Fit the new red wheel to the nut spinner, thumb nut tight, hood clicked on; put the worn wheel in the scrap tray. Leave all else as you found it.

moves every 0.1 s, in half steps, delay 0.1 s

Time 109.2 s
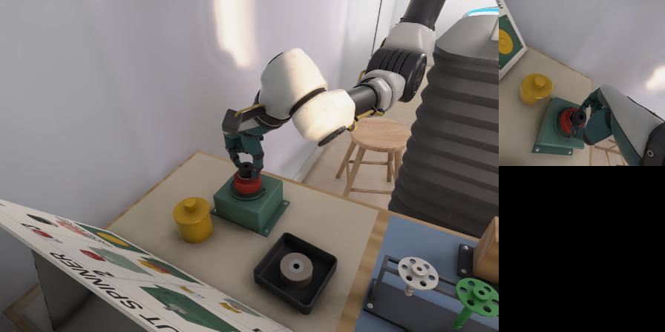C537 R490591367501600499424501564023t515520624i515572626m506545564r490541557l478541552e570563400

R500496500500382502500m500500506r500500503
R502496500500382500500r500500502l500499502
R502498500500382500500i500499500m500499504r500500502l500500502
R502498498500382500500m500500502r500500502
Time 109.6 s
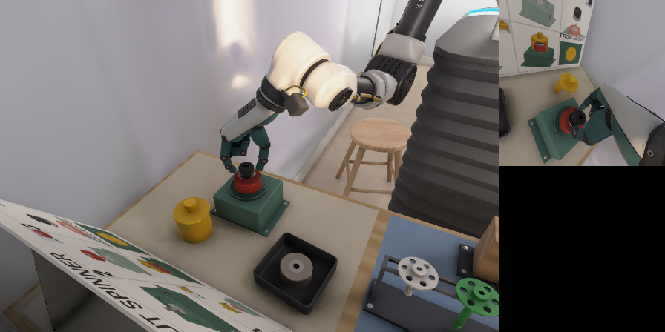C537 R490591367501600501401501487023t515520624i515574626m507544572r490540562l478539558e572572417

R502498498498384500500r500500502
R504496498498388498500r500500502
R504496500498388498500r500500502l501499501
R502496500500386498500
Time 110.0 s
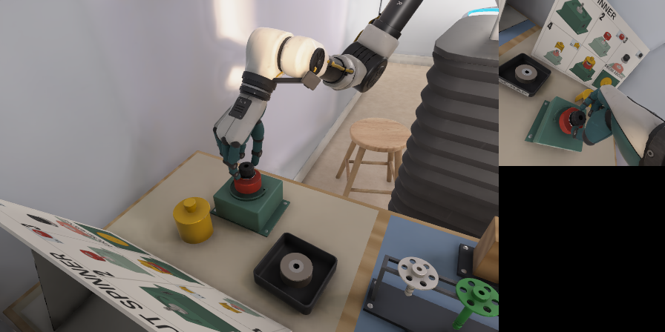C537 R490591367500600501441501419023t515520624i515573626m507544574r490540564l478540559e561569435

R502496500500388498500
R502494500498388498500
R502494500498388496500
R502496500500390498500
